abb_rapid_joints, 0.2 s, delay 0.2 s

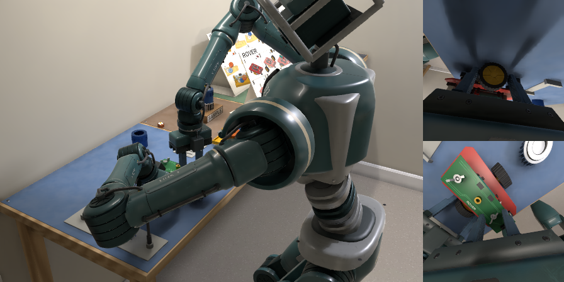R joints 121 -2 -126 105 -62 51 113, 352 36 97, 1 0 -100, -44 -90 0, 37. L joints 63 53 -82 112 -90 56 143, 400 103 33, 0 -54 -84, 100 0 -1, 66. Torso joints 366. Base. Camera -257 911 745, 47 -75 -47, -85 -52 0
T_ROB_R: MoveAbsJ [121.1,-2.4,-125.9,105.1,-62.4,50.7,113.4], vmax, fine, tool0;
T_ROB_R: g_MoveTo 37.4;
T_ROB_L: MoveAbsJ [63.3,52.5,-82.3,112.0,-90.4,55.9,142.7], vmax, fine, tool0;
T_ROB_L: g_MoveTo 65.8;
Set_torso [365.8];
Set_base [0.0,0.0,0.0];

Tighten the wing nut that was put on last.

T_ROB_R: MoveAbsJ [114.5,2.1,-119.5,105.4,-71.0,57.9,60.9], vmax, fine, tool0;
Set_base [-0.1,-0.1,0.0];
